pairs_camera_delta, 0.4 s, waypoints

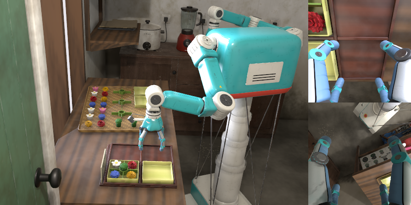R 337 -317 1899, -5 90 43, -94 10 -32, 126, tips 0 -73 123, 72 0 123, 0 72 123, -72 0 123. L -12 166 1322, -6 90 44, -72 -35 60, 100, tips 0 57 123, 57 0 123, 0 -57 123, -57 0 123. Base. Camera 792, 5 -90 -43

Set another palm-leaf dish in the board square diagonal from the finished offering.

R: position x=+0 y=+0 z=+0 | L: position x=-26 y=-65 z=+130 rotation rx=+0.1 ry=-0.6 rz=-0.4 grip=+1 thumb thumb_x=+0 thumb_y=+0 thumb_z=+0 index index_x=+0 index_y=+0 index_z=+0 middle middle_x=+0 middle_y=+0 middle_z=+0 ring ring_x=+0 ring_y=+0 ring_z=+0
